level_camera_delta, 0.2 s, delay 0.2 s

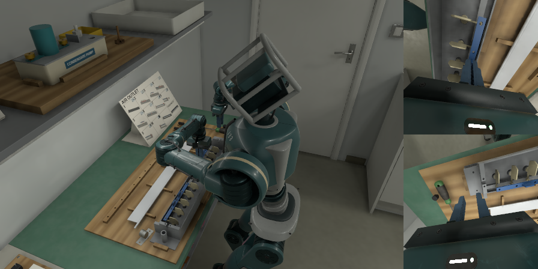R 71 859 1305, 0 100 0, -38 1 -92, 26. L -38 926 1115, 0 100 -1, -92 1 38, 3. Base. Camera 1828, -2 58 82, 100 3 0

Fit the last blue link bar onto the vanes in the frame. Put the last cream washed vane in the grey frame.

R499500500500500500500 L499501499500500500497 B500500500
